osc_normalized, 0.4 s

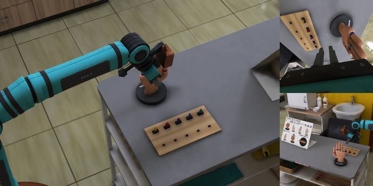R 665 260 192, 33 14 -93, -36 93 1, 17. Camera 501 -905 1480, 6 65 -75, 99 -13 -4

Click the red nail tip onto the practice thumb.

[0.132, -0.341, -0.454, -0.039, 0.102, -0.067, 0.68]
